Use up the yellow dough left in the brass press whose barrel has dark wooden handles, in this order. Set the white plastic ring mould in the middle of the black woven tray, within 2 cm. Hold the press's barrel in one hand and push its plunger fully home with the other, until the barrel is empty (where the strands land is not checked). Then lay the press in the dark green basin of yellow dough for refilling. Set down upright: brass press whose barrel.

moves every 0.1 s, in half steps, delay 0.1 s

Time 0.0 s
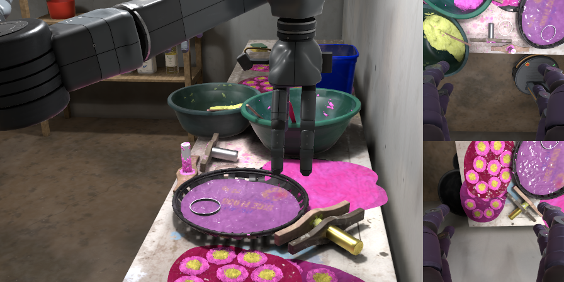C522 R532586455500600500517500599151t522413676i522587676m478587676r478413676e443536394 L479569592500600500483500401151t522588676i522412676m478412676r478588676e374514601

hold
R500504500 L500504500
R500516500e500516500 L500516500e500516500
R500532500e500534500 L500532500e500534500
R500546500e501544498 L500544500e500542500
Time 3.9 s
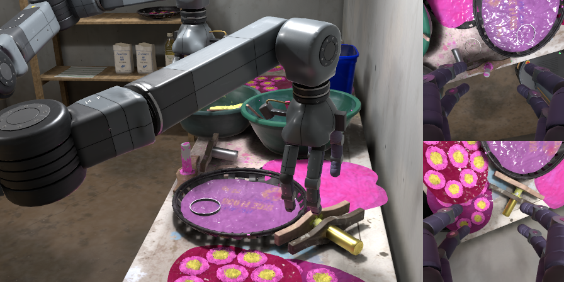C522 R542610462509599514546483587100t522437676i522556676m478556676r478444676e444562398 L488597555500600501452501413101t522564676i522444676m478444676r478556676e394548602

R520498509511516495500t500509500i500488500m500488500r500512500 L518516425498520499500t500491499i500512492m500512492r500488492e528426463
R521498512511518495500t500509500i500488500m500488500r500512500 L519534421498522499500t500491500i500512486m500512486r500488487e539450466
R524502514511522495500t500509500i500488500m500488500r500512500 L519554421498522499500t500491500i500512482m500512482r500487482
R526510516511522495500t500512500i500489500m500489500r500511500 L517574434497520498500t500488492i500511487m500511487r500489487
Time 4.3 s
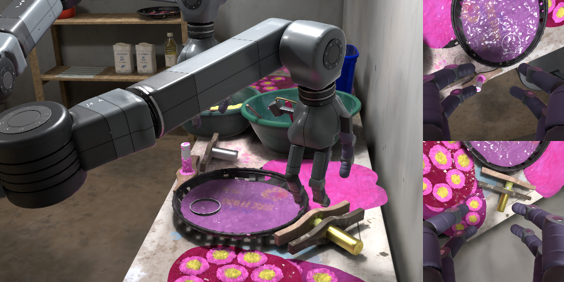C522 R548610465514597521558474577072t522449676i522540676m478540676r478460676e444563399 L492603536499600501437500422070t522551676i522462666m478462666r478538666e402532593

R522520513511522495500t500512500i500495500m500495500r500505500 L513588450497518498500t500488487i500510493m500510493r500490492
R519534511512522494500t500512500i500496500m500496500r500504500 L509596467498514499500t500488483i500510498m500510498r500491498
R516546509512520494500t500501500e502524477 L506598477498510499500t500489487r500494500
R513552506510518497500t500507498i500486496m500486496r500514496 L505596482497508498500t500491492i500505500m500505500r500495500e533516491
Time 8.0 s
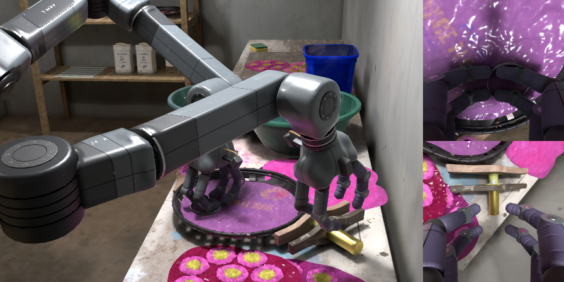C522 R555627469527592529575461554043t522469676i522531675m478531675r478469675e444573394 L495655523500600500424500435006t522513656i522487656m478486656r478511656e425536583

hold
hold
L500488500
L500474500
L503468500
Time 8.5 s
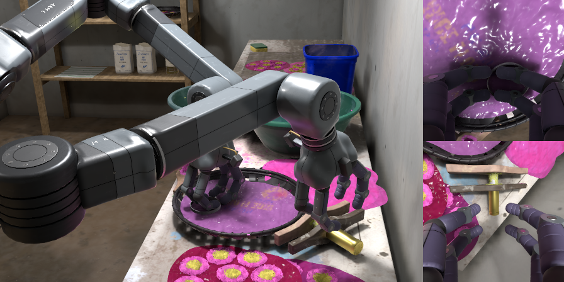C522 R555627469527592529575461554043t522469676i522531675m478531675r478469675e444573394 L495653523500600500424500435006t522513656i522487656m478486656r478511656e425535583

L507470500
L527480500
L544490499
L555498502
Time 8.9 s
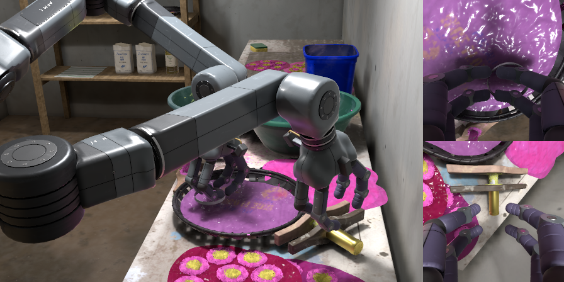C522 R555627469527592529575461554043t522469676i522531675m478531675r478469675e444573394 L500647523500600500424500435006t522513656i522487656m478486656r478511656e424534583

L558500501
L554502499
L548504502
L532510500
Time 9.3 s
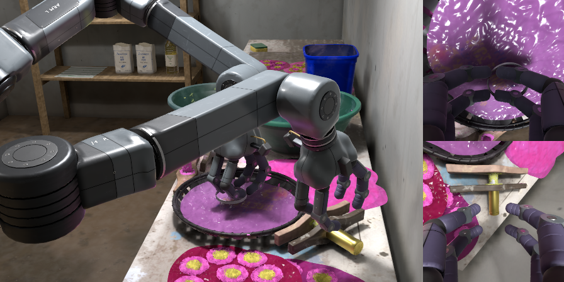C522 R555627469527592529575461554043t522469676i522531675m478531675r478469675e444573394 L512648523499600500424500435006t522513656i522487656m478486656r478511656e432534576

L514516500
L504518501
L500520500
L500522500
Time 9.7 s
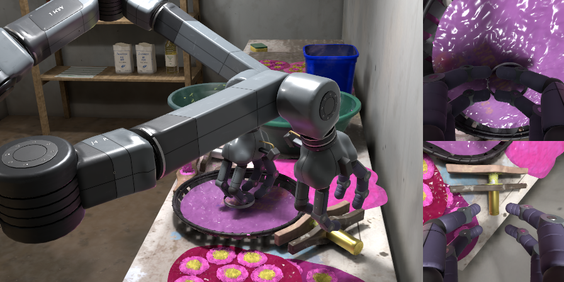C522 R555627469527592529575461554043t522469676i522531675m478531675r478469675e444573394 L515651523500600500424500435006t522513656i522487656m478486656r478511656e436536574

L500520500
L500510500
hold
hold
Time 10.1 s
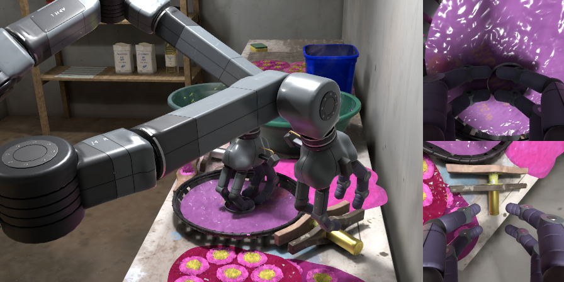C522 R555627469527592529575461554043t522469676i522531675m478531675r478469675e444573394 L515655523500600500424500435006t522513656i522487656m478486656r478511656e437537573

hold
Lt500496498i500506497m500507497r500495498
Lt500499499i500502499m500502499r500498499
Lt500501500i500499500m500499500r500501500
Lt500503500i500498500m500498500r500502500
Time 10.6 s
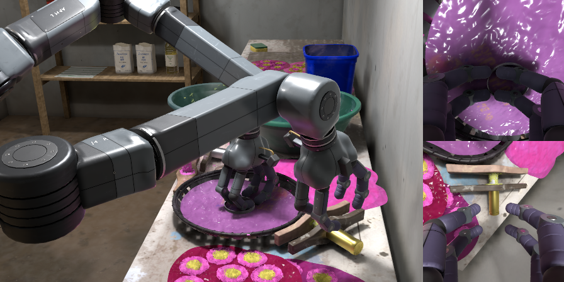C522 R555627469527592529575461554043t522469676i522531675m478531675r478469675e444573394 L515654523500600500424500435006t522513656i522487656m478486656r478511656e437537573

Lt500504500i500496500m500496500r500504500
Lt500505500i500495500m500495500r500505500
Lt500505500i500495500r500507500
Lt500503500r500506500
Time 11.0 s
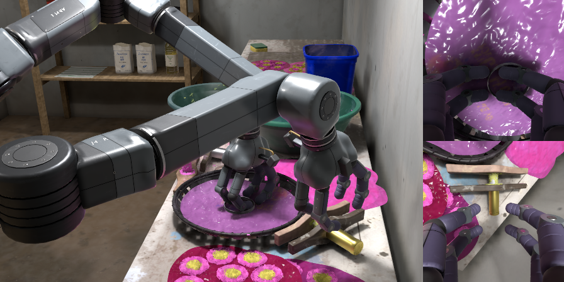C522 R555627469527592529575461554043t522469676i522531675m478531675r478469675e444573394 L515655523500600500424500435015t522517656i522483656m478482656r478515656e437537573

hold
L500500500
hold
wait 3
R504514505 L500478500
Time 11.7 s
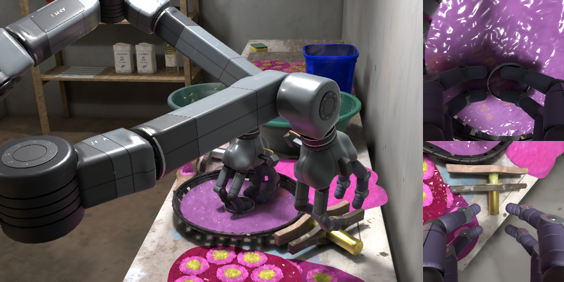C522 R555627469527592529575461554043t522469676i522531675m478531675r478469675e444573394 L515655523500600500424500435020t522520656i522481656m478481656r478520656e437537573

R508530513 L500456500
R510540517 L499436502
R511544520 L497424508500496500500
R509540516 L495414521500490500500
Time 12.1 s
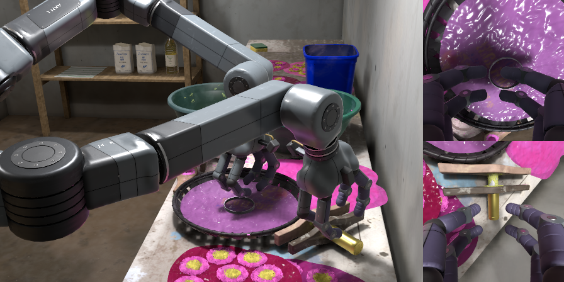C522 R557633472527592529575461554043t522469676i522531675m478531675r478469675e444575399 L515646524500600500424500435020t522520656i522481656m478481656r478520656e434535575

R506530512 L490412535500484503500
R506524509 L488414548500478503500
R506522509500498500500 L487416557502474501500
R506522509 L484418562502470501500
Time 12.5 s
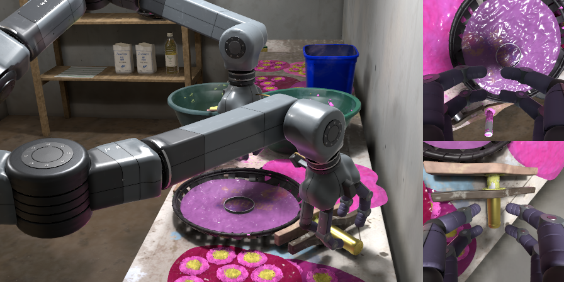C522 R558641475527592529575461554043t522469676i522531675m478531675r478469675e444578406 L513624532500600500434500425020t522520656i522481656m478481656r478520656e424530580

R507522507 L485418563502470501500
R507522507 L485416563502472501500
R506522509 L485416560500472503500e461500521
R504522508 L486422558500472503500
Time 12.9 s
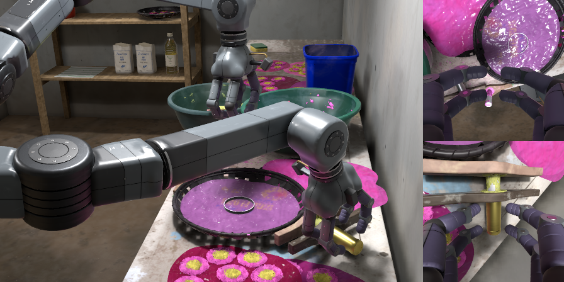C522 R560646477526592529574461555043t522469676i522531675m478531675r478469675e443580413 L510606546501600500452500412020t522520656i522481656m478481656r478520656e413529587

R505520506 L487430554502474501500
R505512503 L491444540502480501500
L493462527502486501500
L497480515
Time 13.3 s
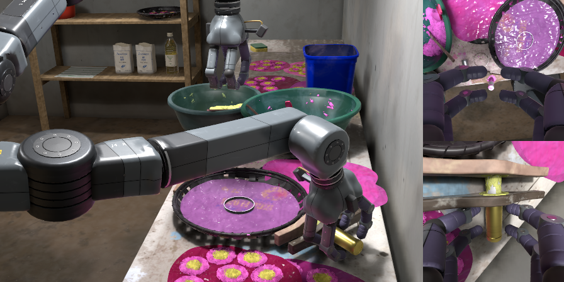C522 R561650478526592529574461555043t522469676i522531675m478531675r478469675e442581420 L507592557501600499468499405020t522520656i522481656m478480656r478520656e406529590

hold
hold
hold
Rt500504500i500497500m500497500r500503500 Lt500494500i500504500m500505500r500496500
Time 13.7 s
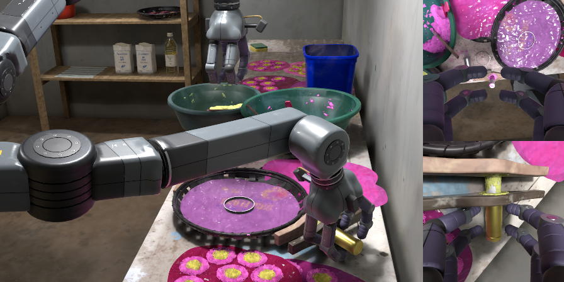C522 R561650478527592529574461554043t522469676i522531675m478531675r478469675e442581420 L507590558500600500469500405020t522520656i522481656m478480656r478520656e405528590

Rt500505500i500496500m500496500r500504500 Lt500493500i500505500r500495500
Li500505500m500505500r500495500
Rt500505500i500496500m500496500r500504500 Lt500496500i500505500m500506500r500495500
Rt500505500i500496500m500496500r500504500 Li500505500m500505500r500495500
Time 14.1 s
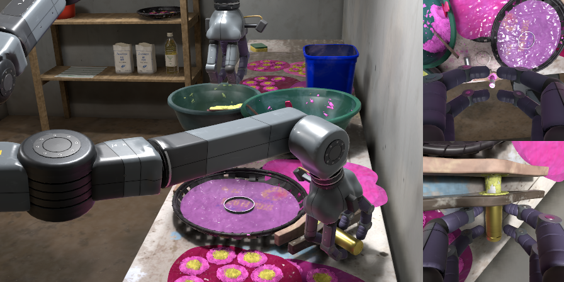C522 R561650478527592529574461554035t522473676i522528675m478528675r478472675e442581420 L507590558500600500469500405009t522513656i522485656m478485656r478516656e406528590

Rr500504500 Lt500497500i500505500m500506500r500495500
Rt500505500i500496500m500496500r500504500 Lt500497500i500505500m500506500r500495500
Rt500499500i500501500m500496500r500504500 Lt500496500i500505500r500495500
Rt500505498i500492498m500493498r500507498 Lt500496500i500504500r500495500
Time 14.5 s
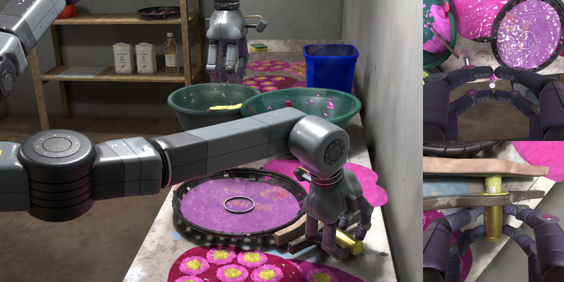C522 R561650478527592529574461554029t522477676i522525676m478525676r478476676e442581420 L507590558500600500469500405001t522510656i522490656m478491656r478510656e406528590

Rt500517493i500475491m500476491r500523491 Lt500498499i500504498m500504498r500496498
Rt500528487i500461481m500462481r500537481 Lt500497497i500506496m500508496r500493496
Rt500530485i500458478m500459478r500541478 Lt500498498i500504497m500505497r500496497
hold
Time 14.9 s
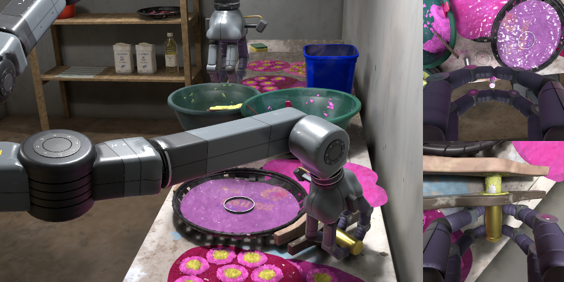C522 R561650478527592529574461554025t522479675i522523675m478522675r478478675e442581420 L507590558500600500469500405000t522508656i522492656m478493657r478508656e406528590

R500498500 Li500503499
Lt500499499r500497498
Lm500503498
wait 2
Lr500497498
hold
Li500502498m500503498
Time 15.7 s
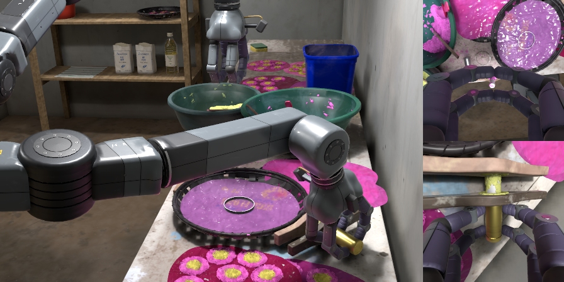C522 R561650478527592529574461555024t522479675i522523675m478522675r478478675e442581420 L507590558500600500469500405000t522509656i522493656m478493657r478508656e406528590

R498498499 Lr500498498
Lm500502498
Lt500499499
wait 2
Li500502499
R498496499
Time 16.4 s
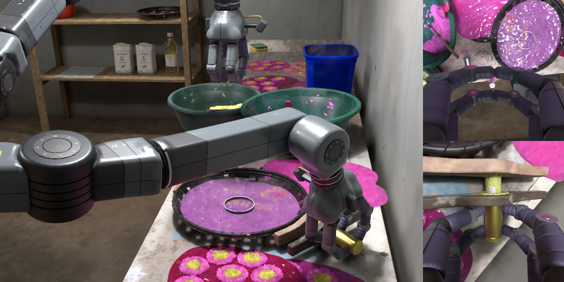C522 R561650478527592529574461555024t522479675i522523675m478522675r478478675e442581419 L507590558500600500469500405000t522509656i522493655m478493656r478509655e406528590

hold
hold
R499498502
Lr500498499
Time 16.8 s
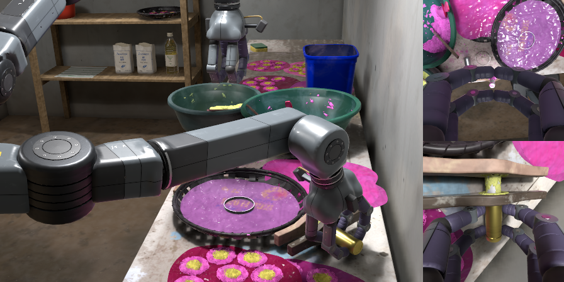C522 R561649478527592529574461554024t522479675i522523675m478522675r478478675e442581418 L507590558500600500469500405000t522509656i522493655m478493656r478509655e406528590

R500486500
R500466500
R498446499
R496434499503502500500
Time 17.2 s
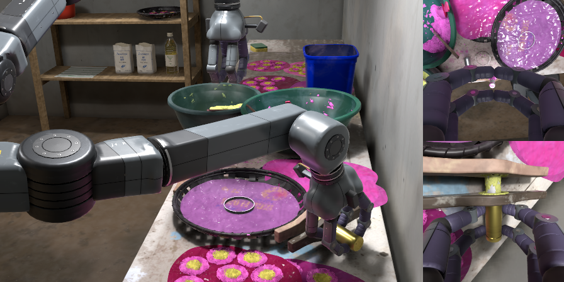C522 R561646478527592529574461555024t522479675i522523675m478522675r478478675e443580418 L507590558500600500469500405000t522509656i522493655m478493656r478509656e406528590

R490432503509504501500 Lm500502498
R481438513518508503500e508488437
R472456519525512506500e502500423
R465474522531514505500e500516417
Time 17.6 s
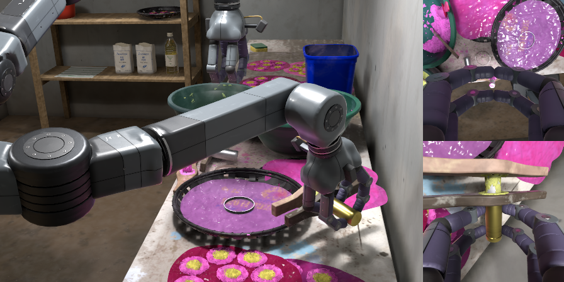C522 R560634479527591532576459551024t522479675i522523675m478522674r478478675e444576407 L507590558500600500469500405000t522509656i522493655m478493656r478509655e406528590

R464486524534514504500 Lm500502499
R463490525534514507500 Lr500499499
R463492525534514507500 Lt500499499
R464492526534514504500
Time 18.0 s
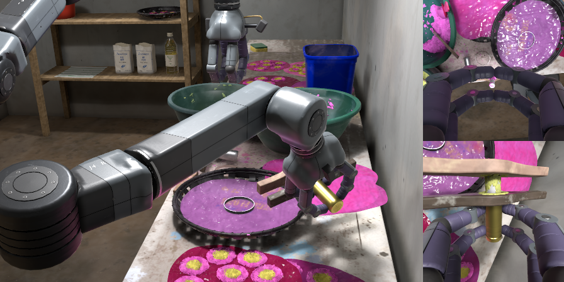C522 R551628486529581551583452529024t522479675i522523675m478522674r478478675e443581390 L507590558500600500469500405000t522509656i522493655m478493655r478509655e406528590

R464492526533514506500
R463490525534514507500e481538455 Lr500498499
R463492525534514504500e479538456
R463494525533514506500e476540461
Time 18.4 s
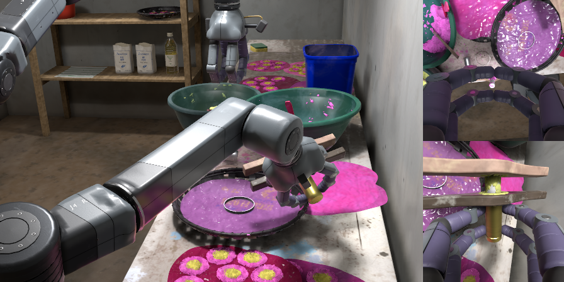C522 R544626492532570564586450510024t522479675i522523675m478522674r478478675e439590378 L507590558500600500469500405000t522509655i522493655m478493655r478509655e406528590

R464492526533514506500e476540468
R464492526534514504500
R462494527534516504500
R462494527531516505500
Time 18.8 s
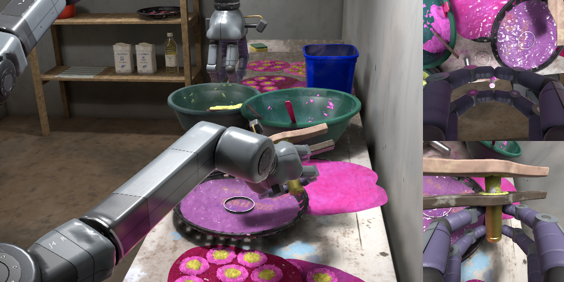C522 R535623498539551576588455485024t522479675i522523675m478522674r478478675e433599371 L507590558500600500469500405000t522509655i522493655m478493655r478509655e406528590

R463492528531514505500
R463492528534514504500
R463494528534514504500
R462492530534514504500
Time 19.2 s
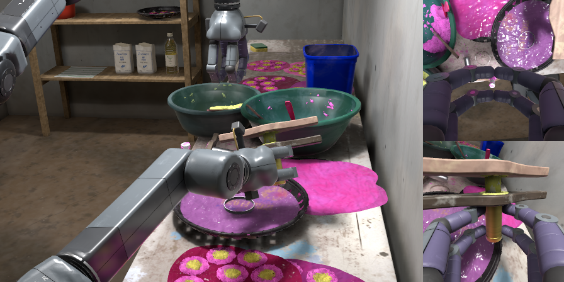C522 R527621505547534582587465465024t522479675i522523675m478522674r478478675e426613369 L507590558500600500469500405000t522509655i522493655m478493655r478509655e406528590

R462492530532516503500
R462492530532516503500
R464492531534516504500t500529486m500461480
R464494531534516504500
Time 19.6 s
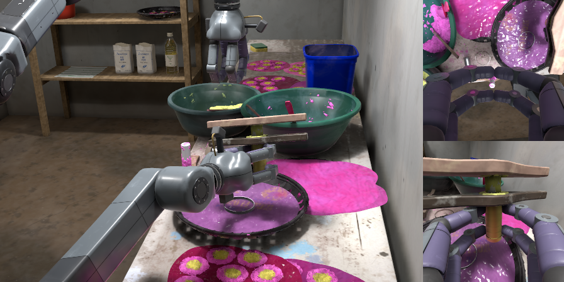C522 R519619511556515582583479448024t522479675i522523675m478522674r478478675e412634379 L507590558500600500469500405000t522509655i522493655m478493655r478509655e406528590

R462498530532516503500
R462502530532516503500
R472512522523512502500
R488528511512506501500
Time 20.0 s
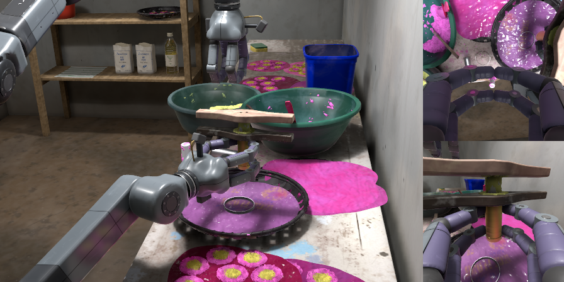C522 R513618517564500577577494437024t522479675i522523675m478522675r478478675e390651400 L507590558500600500469500405000t522509655i522493655m478493655r478509655e406528590

R498530503
hold
hold
hold
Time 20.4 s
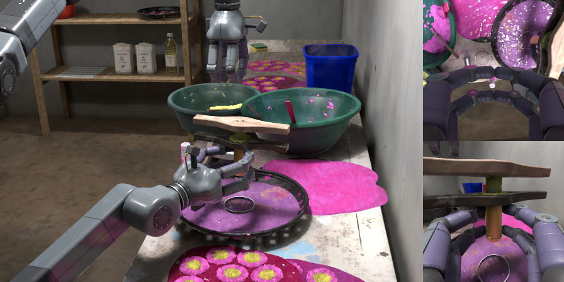C522 R510623519567494574574500433024t522479675i522523675m478522675r478478675e384654406 L507590558500600500469500405000t522509655i522493655m478493655r478509655e406528590

Lr500497499
R500500500 L501500496
L502500480
L503500461r500498499
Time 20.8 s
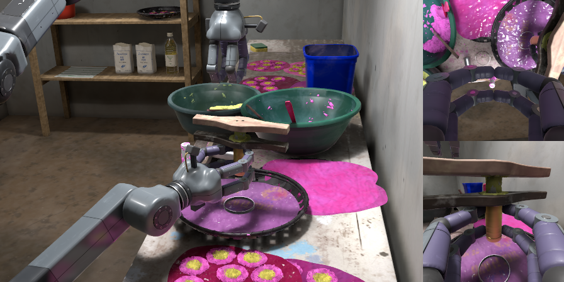C522 R510623519567494574574500433024t522479675i522523675m478522675r478478675e384654406 L507590558500600500469500405000t522509655i522493655m478492655r478509655e406528590

L505500440
L508502423
L509502414
L509502411500500500500
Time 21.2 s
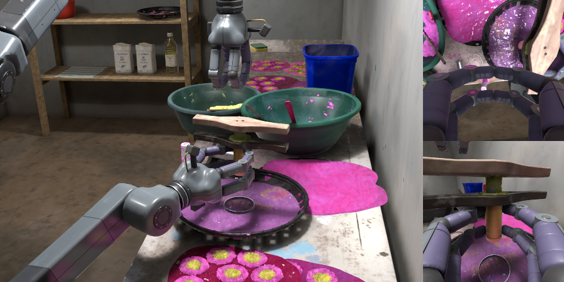C522 R510623519567494574574500433024t522479675i522523675m478522675r478478675e384654406 L508591545500600500469500405000t522509655i522493655m478492655r478508655e410524585

L509502411
L509502418
L505510437
L504518459
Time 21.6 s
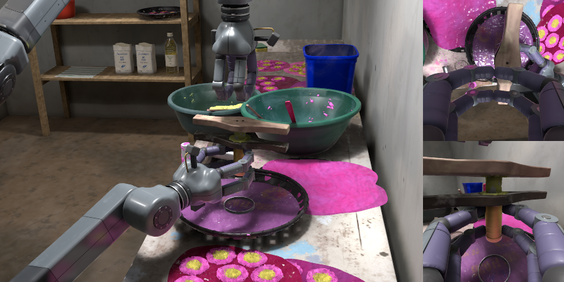C522 R510623519567494574574500433024t522479675i522523675m478522675r478478675e384654406 L510591526500600501469501405000t522509655i522493655m478492655r478508655e418518576

L502526480
L500532493
L500534497
L500530500
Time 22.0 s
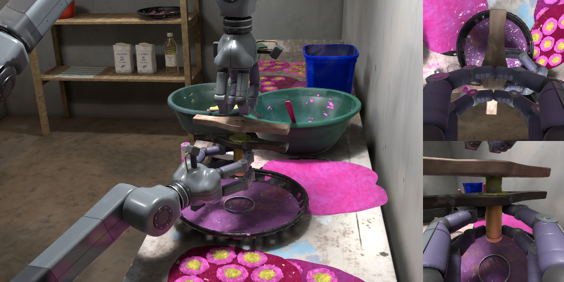C522 R510623519567494574574500433024t522479675i522523675m478522675r478478675e384654406 L511596520500600501469501405000t522509655i522493655m478492655r478508655e421517573

R498492499501500498500 L499522502
R498488499 L499514502
R500480500502500497500 L500512500
R500474500 L498516499t500493496i500511494m500511494r500489494
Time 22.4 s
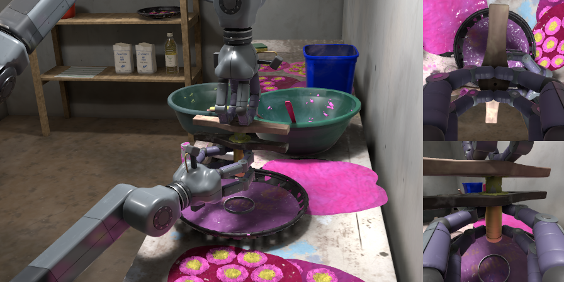C522 R510623519567494574574500433024t522479675i522523675m478522675r478478675e384654405 L511602520500600500469500405000t522509655i522493655m478493655r478508655e421519574

R499470502505500496500 L497520500t500486491i500520486m500520487r500480487
R499468502 L498526503t500483489i500524483m500525483r500475483
R497468500503500495500 L498530503
R497466500503500495500 L498532503m500524485r500476485
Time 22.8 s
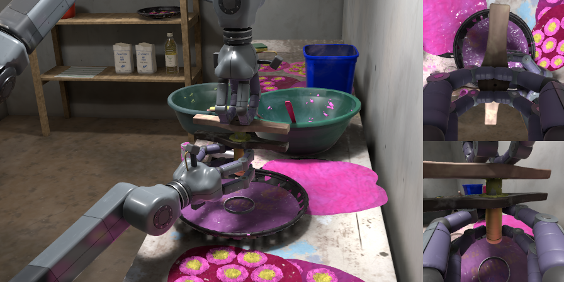C522 R510622519567493574574501433024t521479675i522523675m478522675r478479674e384654406 L511602519501600500469500405000t522507653i522494653m478494652r478507653e421519574

R499464502 L498534503
R498462503 L498536503i500524484r500475485
R496462502505500493500
Lm500525485
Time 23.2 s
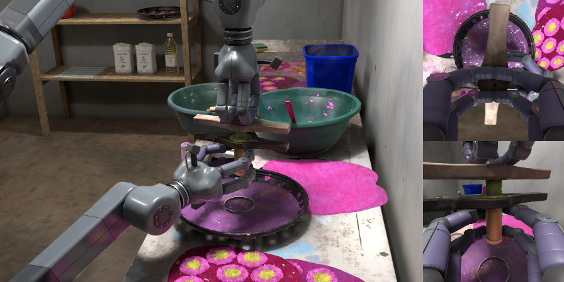C522 R510621519567493574574501433024t521480675i522523675m478522675r478479674e384654406 L512602519501600500469500405000t522507653i522494653m478494652r478507653e422519574

hold
hold
L497542505
L497548505
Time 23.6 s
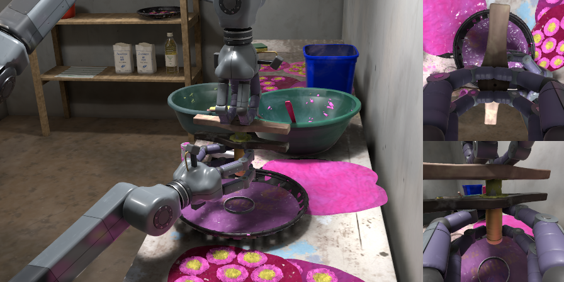C522 R510621519567493574574501433024t521480675i522523675m478522675r478479674e384654406 L512602519501600500469500405000t522507653i522494653m478494652r478507653e422519574

L497552505
L497552505
L497552505
L495552507
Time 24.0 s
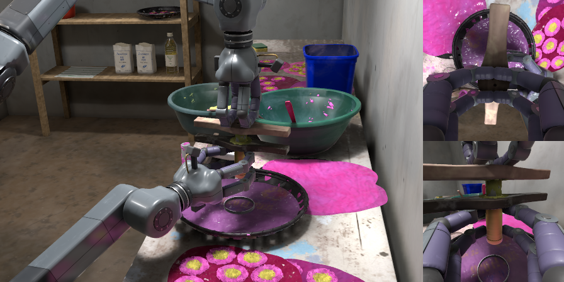C522 R510623518567493574574501433024t521480675i522523675m478523675r478479674e384654406 L512603519501600500469500405000t522507653i522494653m478494652r478507653e422519574

hold
hold
L495548504
hold
hold
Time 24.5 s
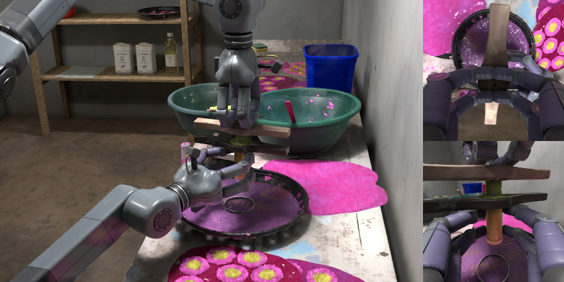C522 R510623518567494574574501433024t521480675i522523675m478523675r478480674e383654406 L512604519501600499469500405000t522506653i522494653m478494652r478507653e422519574

L495552507
L495556507
L495556507
L494556505
R497442505 L494556505
